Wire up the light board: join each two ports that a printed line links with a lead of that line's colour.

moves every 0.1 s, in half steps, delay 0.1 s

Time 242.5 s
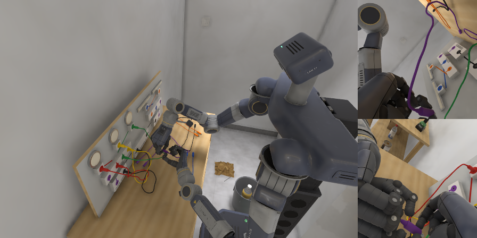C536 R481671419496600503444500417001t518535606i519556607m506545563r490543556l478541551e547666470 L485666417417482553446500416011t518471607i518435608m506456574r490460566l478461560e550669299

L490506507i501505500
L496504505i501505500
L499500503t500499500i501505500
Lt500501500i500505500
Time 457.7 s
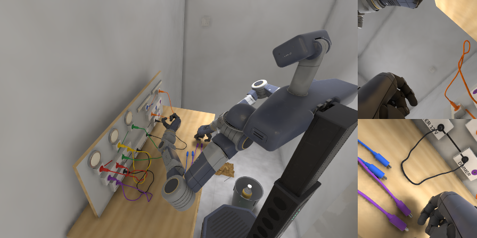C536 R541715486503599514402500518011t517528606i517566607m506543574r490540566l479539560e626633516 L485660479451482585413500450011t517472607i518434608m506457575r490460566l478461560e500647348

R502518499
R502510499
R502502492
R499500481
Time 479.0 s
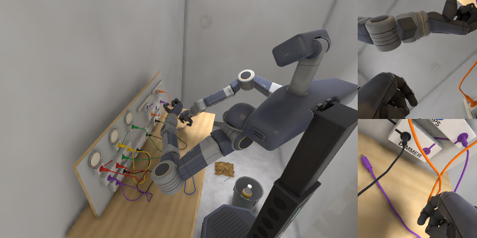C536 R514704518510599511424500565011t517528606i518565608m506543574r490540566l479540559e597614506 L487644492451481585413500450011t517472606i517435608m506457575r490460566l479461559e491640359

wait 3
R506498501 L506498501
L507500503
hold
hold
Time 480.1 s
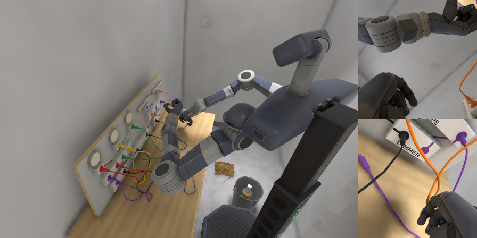C536 R513705519510599510426500567009t517529606i518564608m506543574r490540566l479540559e597615506 L487644493451481585413500450011t517472606i517435608m506457575r490460566l479461559e491640359

R492510520501510502500t501504498i501496498m500500498r500500498l500500499
R492522520501510502500t500499500i500499500m500500501r500500501l500499500
R494534516500510500500t500502499i500496499m500500499r500500499l500500499
R497542509t500499501i499502501m500500501r500500501l500500501
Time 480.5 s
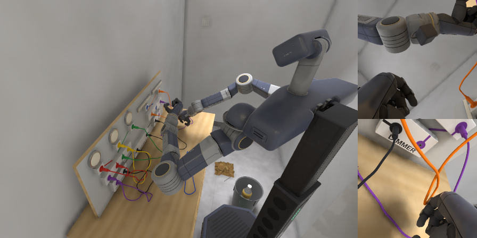C536 R511710523511599510432500573006t518531605i518561607m506543573r490540566l479539559e594620503 L487644493451481585413500450011t517472606i517435608m506457575r490460566l479461559e491640359

R501540504501502502500t500499501l500500501
R503534501e488520486
R504526499t500503501i500496501e490516490
R502516499t500504500
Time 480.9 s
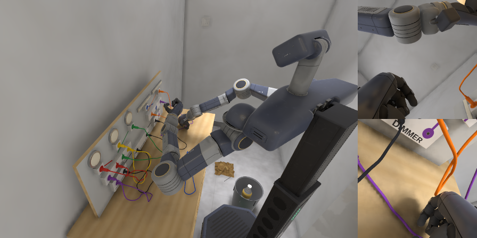C536 R511718524510599510432500574007t518531606i518563608m506543574r490540566l479539560e592626500 L487644493451481585413500450011t517472606i517435608m506457575r490460566l479461559e491641359

R503510501t500504500i501495500
R503504498t500503500i501495500
Ri501495500
Rt500502500
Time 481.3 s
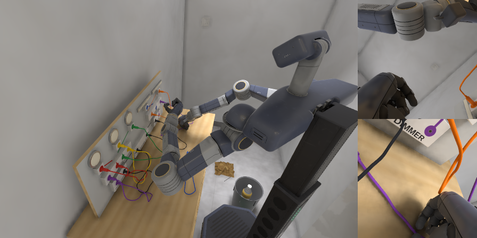C536 R511719524510599510432499574000t518536606i519556607m506543574r490540566l479539560e592627500 L487644493451481585413500450011t517472606i517435608m506457575r490460566l479461559e491641359

Rt500502500i500496500
Rt500503500i500496501
Rt500503500i500496500
Rt500504500i501496500
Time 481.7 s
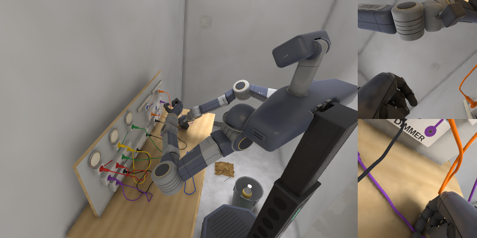C536 R511719524510599510432499574000t518538607i519553608m506543574r490540566l479539560e592627500 L487644493451481585413500450011t517472606i517435608m506457575r490460566l479461559e491641359

Rt500505499i501496499
R509502499t500502500i500498500
R514500503t500504497i500496498r500500499l500500499
R526496509499498498500t501507495i501493496m500500497r500500497l501500497
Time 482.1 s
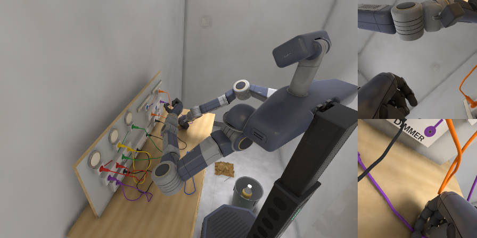C536 R511718524510599510432499574000t518538607i519552608m506543574r490540566l478539559e592626500 L487644493451481585413500450011t517472606i517435608m506457575r490460566l479461559e491641359

R537490518499494498500t501510494i502491494e539496531
R548484527500490500500m500500497r500500497l501501497e554494543 L504496499
R559484532500486500500t500508496i501494497m500500497r500500497l501500498e560482544
R567484536500480500500t500505497i501496498m500500497r500500497l500500498e568478545
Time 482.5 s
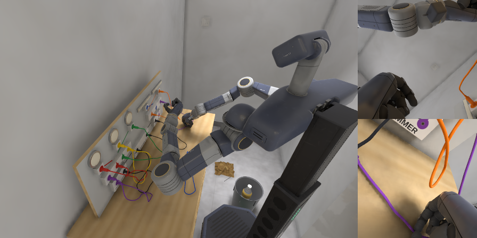C536 R521716530510599510427500569000t518538607i519552608m506543570r490540562l479540556e603623509 L487644493451481585413500450011t517472606i517435608m506457575r490460566l479461559e491640359

R570482537500476500500m500500497r500500497l500500498e576474542
R567476536498468501500m500500497l500500498e586484540
R560464537498462501500m500500497r500501498l500501498e589480533
R549456529500458500500t500506497e572468523
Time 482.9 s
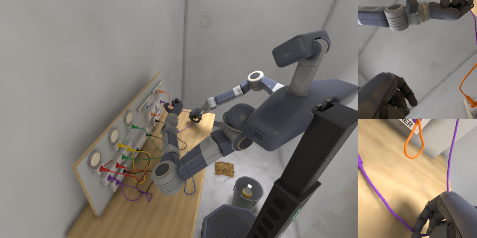C536 R534711538507599512413500550000t518538607i519552608m507544566r490540559l479540553e621618518 L487644493451481585413500450011t517472606i517435608m506457575r490460566l479461559e491640359

R539448524500456500500m500501498
R529444517500456500500r499501499l500501499
R518444512500456500500t500506496i500495497
R510442508500454500500t500505497r500501499e548534506
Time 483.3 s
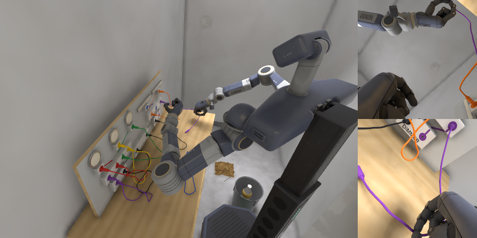C536 R540699543503599514402500520000t518538607i519552608m507545564r490541558l478541552e634613520 L487644493451481585413500450011t517472606i517435608m506457575r490460566l479461559e491640359

R502438506500450500500r500501499e537548501
R496432501500446500500i501495497
R491430497500444500500
R487434495502446499500t500507496r500501499
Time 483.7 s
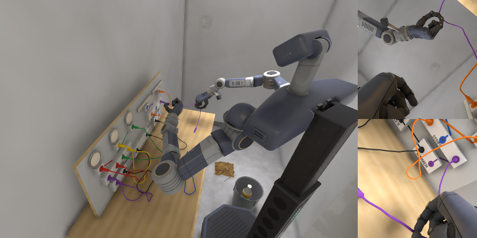C536 R539685544497599514402500481000t518538607i519552608m507545564r490542557l478541552e638620520 L488644493451481585413500450011t517472606i517435608m506457575r490460566l479461559e491640359

R484442494502448499500i502494496m500500499
R483452493500452500500t500506496i501495497l500500499
R483472490500460500500t500505497
R484494484500468500500e453498491
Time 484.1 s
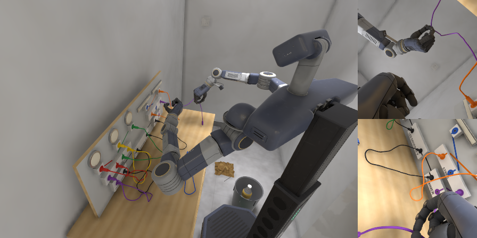C536 R535675542493599512413500451000t518539607i520552608m507545563r490543556l478541551e631620520 L487644493451481585413500450011t517472606i517435608m506457575r490460566l479461559e491640359

R484518480500476500500m500500501r500500501l501500501
R482534478502482499500
R481544472502488499500
R480546468500492500500
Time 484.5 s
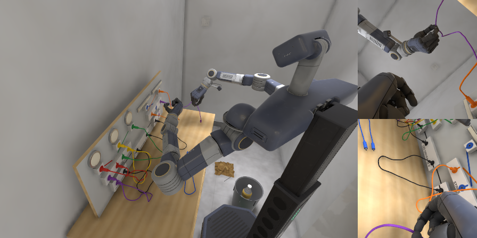C536 R530681537491599511423500436000t518538607i519552608m507544564r490543557l479541552e621623517 L487644493451481585413500450011t517472606i517435608m506457575r490460566l479461559e491640359

R480548465500494500500
R481548462500494500500
R480548460500494500500e478520486
R479548459
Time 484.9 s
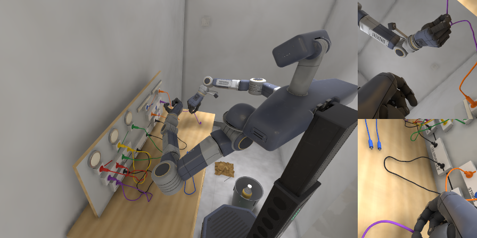C536 R526691530491599510426500433000t518538607i519552608m507544564r490543557l479541552e618628515 L487644493451481585413500450011t517472606i517435608m506457575r490460566l479461559e491640359

R476548458501496502500
R476548456501496502500
R476546456500496500500
R476544456
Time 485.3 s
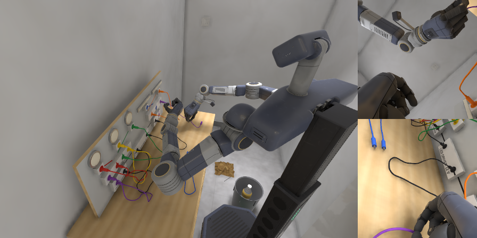C536 R519703520491599510428500431000t518538607i519552608m507544564r490543557l479541552e612635511 L487644493451481585413500450011t517472606i517435608m506457575r490460566l479461559e491640359

R479542456500498500500
R479538456501498502500
R479536459e474514479
R481532462
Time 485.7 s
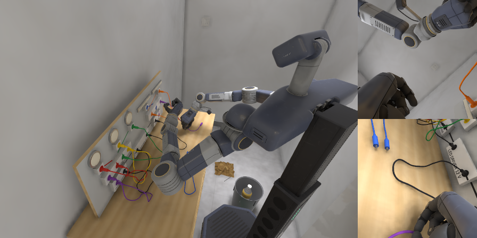C536 R514712511490599510429500430000t518538607i519552608m507544564r490543557l479541552e606639507 L487644493451481585413500450011t517472606i517435608m506457575r490460566l479461559e491640359

R486528469
R490520475
R495508486
hold
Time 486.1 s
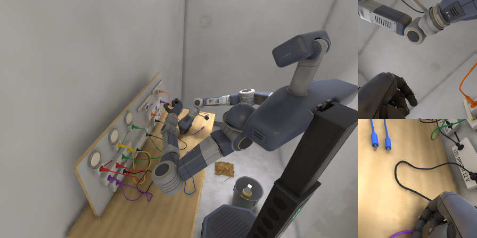C536 R511717506490599510429500430000t518538607i519552608m507544564r490543557l479541552e604641504 L487644493451481585413500450011t517472606i517435608m506457575r490460566l479461559e491640359

hold
hold
R501502494
R499506491
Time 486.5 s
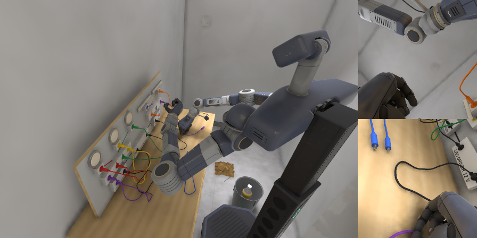C536 R511717505490599510429500430000t518538607i519552608m507544564r490543557l479541552e603641503 L487644493451481585413500450011t517472606i517435608m506457575r490460566l479461559e491640359

R500504493
hold
hold
hold
